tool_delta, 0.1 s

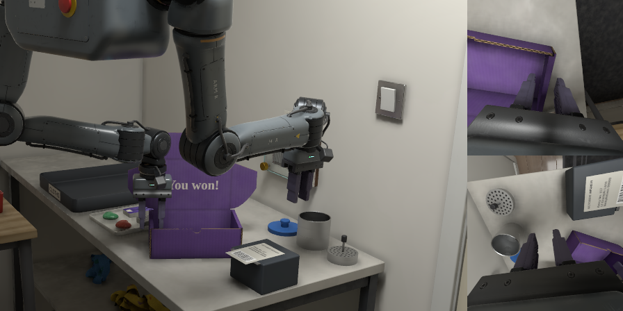R 181 476 1513, -5 100 4, -78 -1 -62, 28. L -179 577 1549, 0 100 0, -99 0 -14, 36. Base. Camera 654, 1 25 97, 100 -5 0

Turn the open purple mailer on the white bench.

R500500500 L500500504500499499500 B500500500
